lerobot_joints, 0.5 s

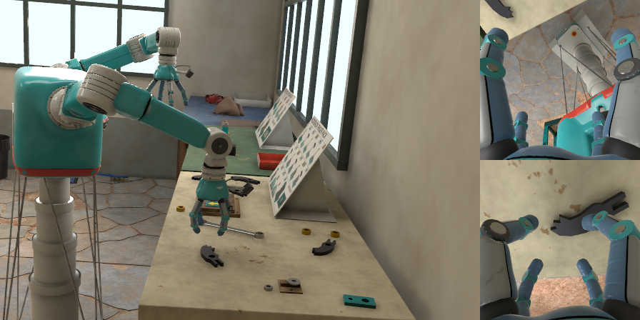R joints 78 110 -101 97 -73 65 -21, 328 -620 68, 1 0 -100, -95 -31 -1, 65, tips 0 -39 123, 40 0 123, 0 40 123, -40 0 123. L joints 116 22 -67 84 -66 98 0, 350 -55 295, 0 0 -100, 0 -100 0, 126, tips 0 73 123, 73 0 123, 0 -73 123, -73 0 123. Torso joints 430. Base. Camera -127 -1811 549, 39 89 -23, 92 -38 8
{"right_j1.pos": 78.2, "right_j2.pos": 109.7, "right_j3.pos": -101.3, "right_j4.pos": 96.8, "right_j5.pos": -73.4, "right_j6.pos": 64.6, "right_j7.pos": -20.6, "right_grip.pos": 52, "right_thumb_x.pos": 0.0, "right_thumb_y.pos": -39.2, "right_thumb_z.pos": 123.3, "right_index_x.pos": 39.6, "right_index_y.pos": 0.0, "right_index_z.pos": 122.9, "right_middle_x.pos": 0.0, "right_middle_y.pos": 39.6, "right_middle_z.pos": 122.9, "right_ring_x.pos": -39.6, "right_ring_y.pos": 0.0, "right_ring_z.pos": 122.9, "left_j1.pos": 116.1, "left_j2.pos": 21.8, "left_j3.pos": -67.1, "left_j4.pos": 84.1, "left_j5.pos": -65.8, "left_j6.pos": 98.0, "left_j7.pos": 0.4, "left_grip.pos": 100, "left_thumb_x.pos": 0.0, "left_thumb_y.pos": 72.7, "left_thumb_z.pos": 123.1, "left_index_x.pos": 72.8, "left_index_y.pos": 0.0, "left_index_z.pos": 123.1, "left_middle_x.pos": 0.0, "left_middle_y.pos": -72.8, "left_middle_z.pos": 123.1, "left_ring_x.pos": -72.8, "left_ring_y.pos": 0.0, "left_ring_z.pos": 123.1, "t1.pos": 429.5, "forward.pos": 0.0, "left.pos": 0.0, "turn_left.pos": 0.0}

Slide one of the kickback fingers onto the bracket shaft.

{"right_j1.pos": 74.2, "right_j2.pos": 106.9, "right_j3.pos": -103.4, "right_j4.pos": 96.3, "right_j5.pos": -74.3, "right_j6.pos": 57.8, "right_j7.pos": -19.8, "right_grip.pos": 52, "right_thumb_x.pos": 0.0, "right_thumb_y.pos": -39.5, "right_thumb_z.pos": 123.3, "right_index_x.pos": 39.9, "right_index_y.pos": 0.0, "right_index_z.pos": 122.9, "right_middle_x.pos": 0.0, "right_middle_y.pos": 39.9, "right_middle_z.pos": 122.9, "right_ring_x.pos": -39.9, "right_ring_y.pos": 0.0, "right_ring_z.pos": 122.9, "left_j1.pos": 116.1, "left_j2.pos": 21.9, "left_j3.pos": -67.1, "left_j4.pos": 84.1, "left_j5.pos": -65.8, "left_j6.pos": 98.0, "left_j7.pos": 0.5, "left_grip.pos": 100, "left_thumb_x.pos": 0.0, "left_thumb_y.pos": 72.7, "left_thumb_z.pos": 123.1, "left_index_x.pos": 72.8, "left_index_y.pos": 0.0, "left_index_z.pos": 123.1, "left_middle_x.pos": 0.0, "left_middle_y.pos": -72.8, "left_middle_z.pos": 123.1, "left_ring_x.pos": -72.8, "left_ring_y.pos": 0.0, "left_ring_z.pos": 123.1, "t1.pos": 429.5, "forward.pos": 0.0, "left.pos": 0.0, "turn_left.pos": 0.0}
